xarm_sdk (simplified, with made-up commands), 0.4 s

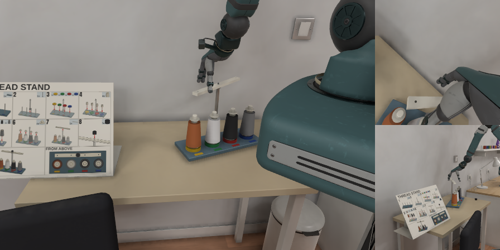R 506 -240 1035, 8 9 -99, 77 -63 0, 96, tips 16 -12 123, 23 103 125, 6 106 125. Base. Camera 22 497 1309, 54 -72 -44, -79 -61 3
arm.set_servo_cartesian([506.4, -240.4, 1035.5, 179.8, -6.6, 50.6])
arm.set_gripper_position(850)
arm.move_thumb(15.7, -11.8, 122.9)
arm.move_index(23.3, 103.3, 125.1)
arm.move_middle(6.5, 105.9, 124.9)
base.move(0.0, 0.0, 0.0)

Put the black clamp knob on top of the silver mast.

arm.set_servo_cartesian([446.7, -276.2, 1043.5, 179.5, -4.0, 46.6])
arm.set_gripper_position(644)
arm.move_thumb(14.7, 3.2, 123.9)
arm.move_index(24.3, 92.3, 125.1)
arm.move_middle(6.4, 89.0, 125.0)
